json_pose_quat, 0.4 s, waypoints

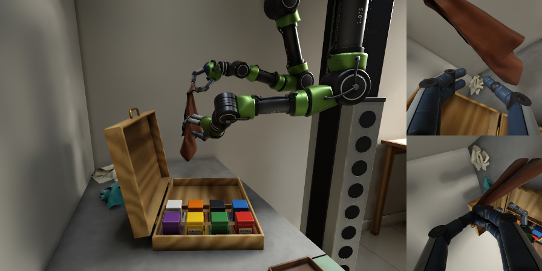R 488 -120 402, 75 30 -59, -64 11 -76, 0, tips 0 -5 142, 12 5 145, -12 6 145. L 507 -3 242, 63 -76 -17, -52 -25 -82, 30, tips 0 24 145, 12 -23 147, -12 -23 147. Base. Camera 530 827 399, -8 -97 -22, -100 9 0
{"right": {"position": [0.488, -0.120, 0.402], "rotation": [0.414, -0.640, 0.620, -0.184], "gripper": 0.000, "thumb": [0.000, -0.005, 0.142], "index": [0.012, 0.005, 0.145], "middle": [-0.012, 0.006, 0.145]}, "left": {"position": [0.507, -0.003, 0.242], "rotation": [0.031, -0.458, 0.610, -0.645], "gripper": 0.030, "thumb": [0.000, 0.024, 0.145], "index": [0.012, -0.023, 0.147], "middle": [-0.012, -0.023, 0.147]}, "base": [0.000, 0.000, 0.000]}

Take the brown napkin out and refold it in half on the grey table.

{"right": {"thumb": [0.000, 0.004, 0.138], "index": [0.012, -0.003, 0.141], "middle": [-0.012, -0.002, 0.142]}, "left": {"position": [0.506, -0.016, 0.252], "rotation": [0.058, -0.242, 0.668, -0.701], "thumb": [0.000, 0.025, 0.145], "index": [0.012, -0.024, 0.147]}}
